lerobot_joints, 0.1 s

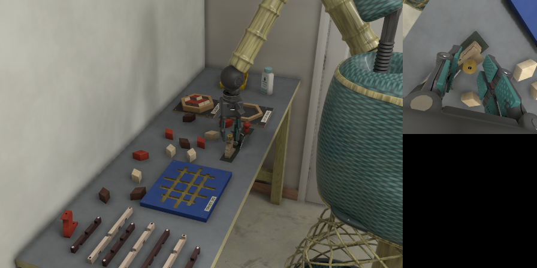R joints 147 -1 38 124 -36 -33 113, 526 64 102, 1 1 -100, 75 66 1, 38. Torso joints 558. Base. Camera -208 1326 957, 49 -71 -51, -83 -56 -1
{"j1.pos": 146.6, "j2.pos": -1.2, "j3.pos": 37.7, "j4.pos": 123.7, "j5.pos": -36.1, "j6.pos": -32.9, "j7.pos": 113.0, "grip.pos": 34, "t1.pos": 557.8, "forward.pos": 0.0, "left.pos": 0.0, "turn_left.pos": 0.0}

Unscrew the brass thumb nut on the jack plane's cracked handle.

{"j1.pos": 149.8, "j2.pos": -5.5, "j3.pos": 34.6, "j4.pos": 123.6, "j5.pos": -25.2, "j6.pos": -30.3, "j7.pos": 129.9, "grip.pos": 34, "t1.pos": 557.7, "forward.pos": 0.2, "left.pos": 0.0, "turn_left.pos": 0.0}
